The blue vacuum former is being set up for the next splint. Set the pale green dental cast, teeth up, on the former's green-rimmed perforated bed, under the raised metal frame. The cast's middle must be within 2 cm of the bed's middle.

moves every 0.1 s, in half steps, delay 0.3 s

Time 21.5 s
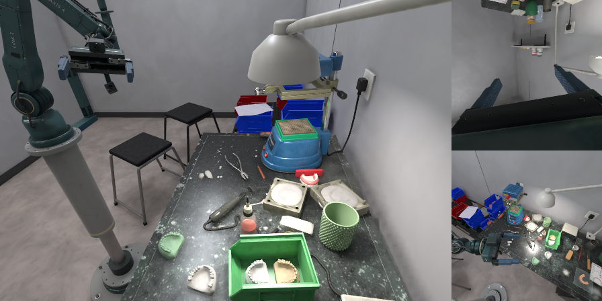C533 R435528365537511408590522538110

hold
R500502500501500498500
R499506498503498495500
R502516493508496485500
R505528488516494470500
R506544484525490457500
R506556479533488449500
R506562477539486442500
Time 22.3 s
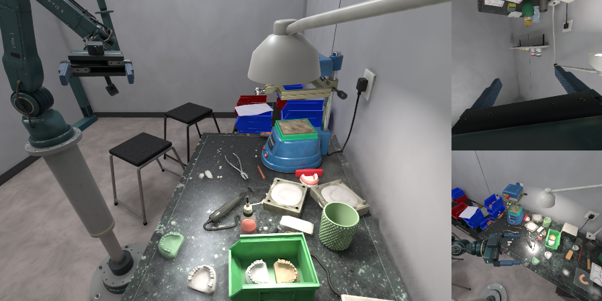C533 R435532364541512409590509542110

R506564477544488443500
R506564479546488445500
R508562479547490447500
R508562479549490448500
R506564479552490451500
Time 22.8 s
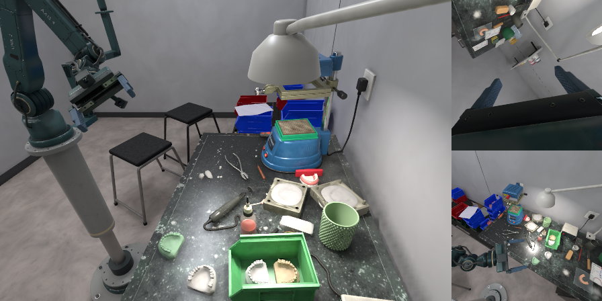C533 R437548358558518421574449543110

R505558482548492459500
R505542488537494470500
R505536490531494476500
R506532492529494479500
R504528493526496482500
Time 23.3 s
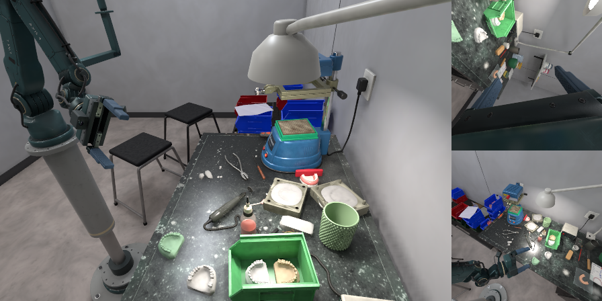C533 R439563353572522434543411517110

R505524494524496482500
R505526494525496484500
R505526494525496484500
R505528494526496484500
R507530494530496483500
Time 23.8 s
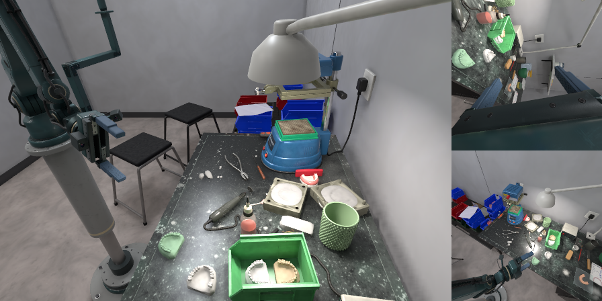C533 R440570350578524442526404495110

R508532493534496482500
R510538491540494480500
R509550487553494474500
R510558485562494471500
R512564484567494472500
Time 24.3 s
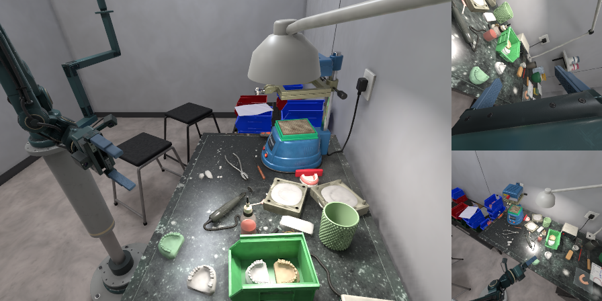C533 R441579348584527452511406467110

R513564486568494476500
R511564486571496479500
R511564488570496481500
R514564490569496486500
R514566490566496489500
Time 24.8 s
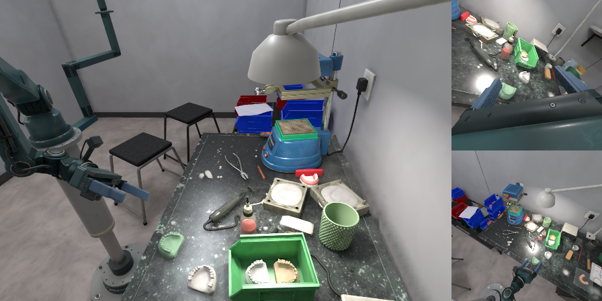C533 R444596344592529473494442419110

R516570489558496493500
R518566490544498495500
R517554495527500498500
R514538498510500499500
R508522498
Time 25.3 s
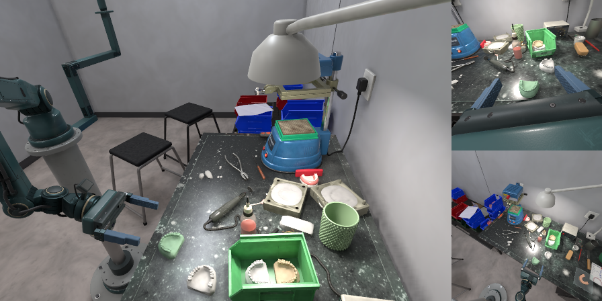C533 R448614341595529492494495400110

R504510499500500500500
hold
hold
hold
hold
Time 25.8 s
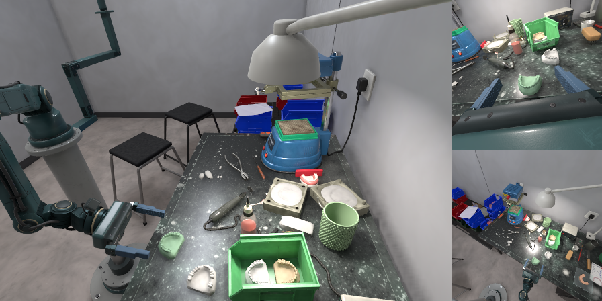C533 R450619341596529494494500400110

hold
R504506499
R510512499
R518522499
R525532499
R530536497501500502500
R530536497
R525528499
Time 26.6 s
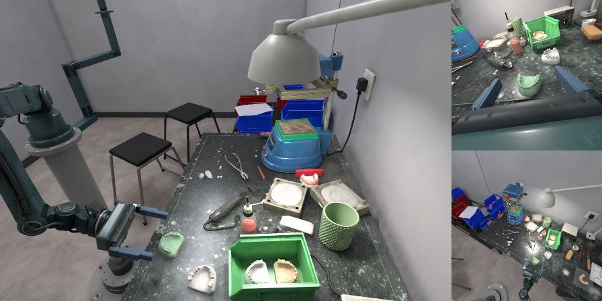C533 R453623340596529494494500400110

R516522499
R510512499
R506506500
hold
hold
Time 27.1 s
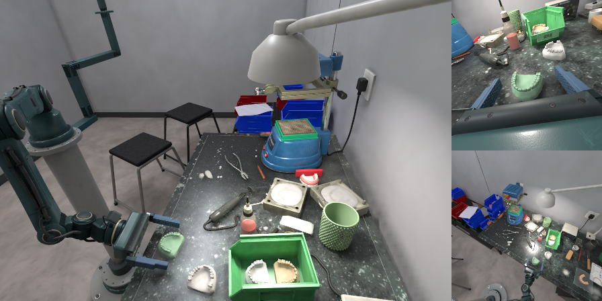C533 R459631340595530494494500400110

hold
R500500500500500500460
R500500500500500500460
R500500500500500500460
hold
R500500500500500500460
R500500500500500500460
R500500500500500500460
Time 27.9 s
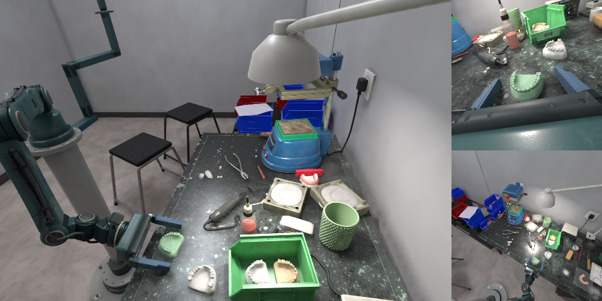C533 R460631340595530494494500400098

R500500500500500500490
R500500500500500500490
R500500500500500500490
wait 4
R500496500
R502490501
R511476509
R523464520
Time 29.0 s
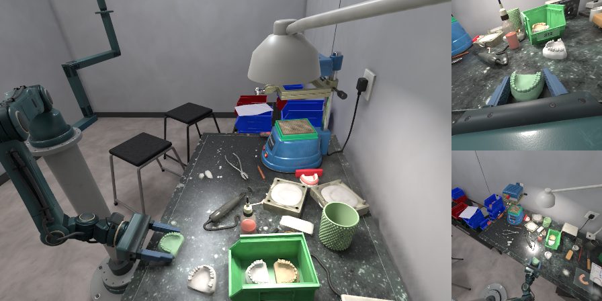C533 R460631340595530494494500400066

R533450534
R541440548
R547436559500498500500
R549438567
R551442573500498500500
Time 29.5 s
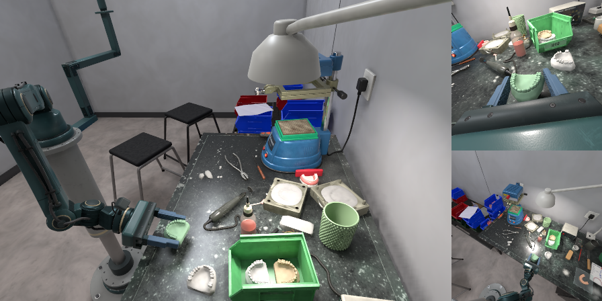C533 R467620347595530494494500400066

R551446575499498498500
R552452576499496498500
R552456578
R553460580
R554462582500498500500
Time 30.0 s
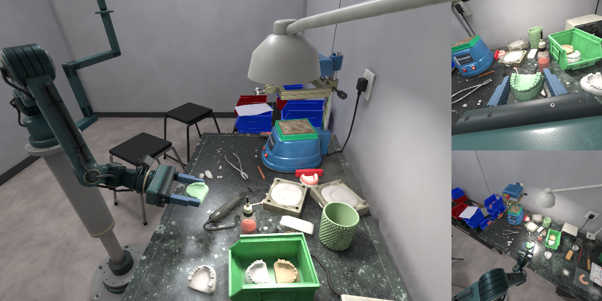C533 R480605366596529496496500400066

R556464584500496500500
R558468583
R559472585500498500500
R558476583500498500500
R560480582500498500500
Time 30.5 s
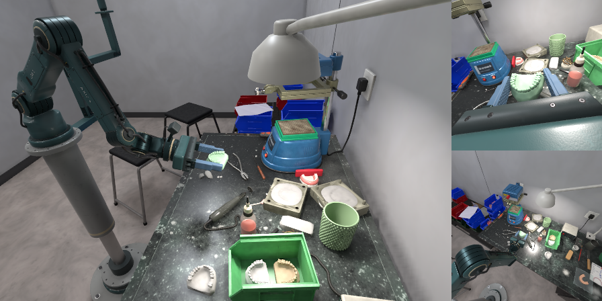C533 R495595388596529498498500400066

R562482582500498500500
R564484581500498500500
R568488580500498500500
R568492576500498500500
R572496575
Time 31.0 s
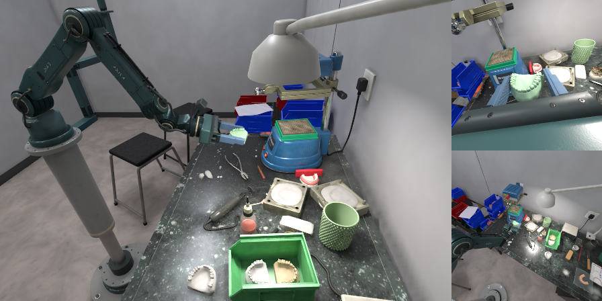C533 R512590411596529500501500400066

R571500564500498500500
R565502550
R553504532
R541504519
R525504507
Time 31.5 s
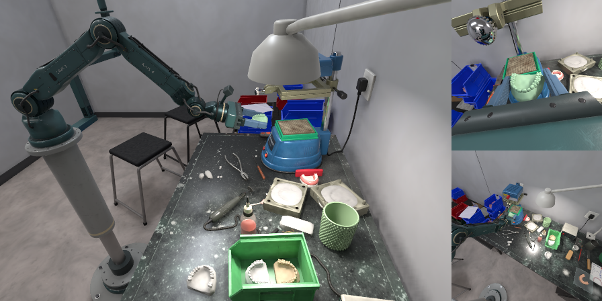C533 R530589428596529502502500400066

R511502503
R504500499
hold
hold
hold
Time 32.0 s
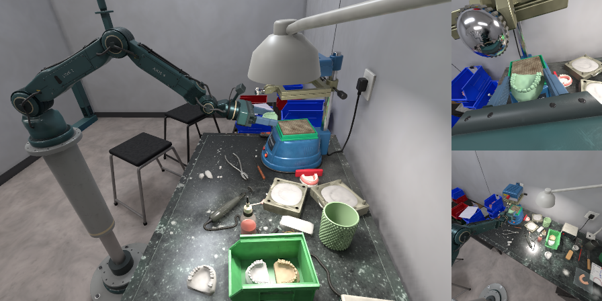C533 R536590431596529502502500400066

hold
R506500500
R517502501
R532506501
R546508501
R555508502
R557508502
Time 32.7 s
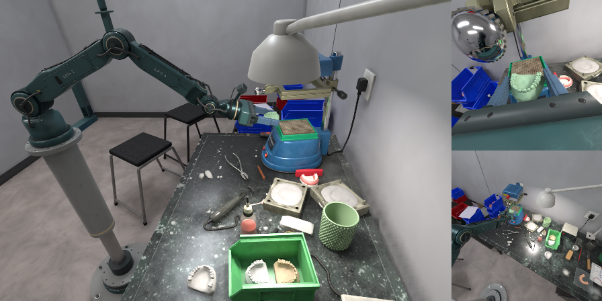C533 R539590431596529502502500400066

R552508501
R548510500
R540512501
R532514501
R521514500
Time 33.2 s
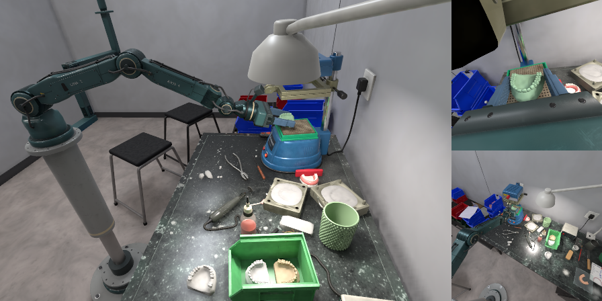C533 R553593431596529502502500400066

R511512501
R504508501
hold
hold
hold
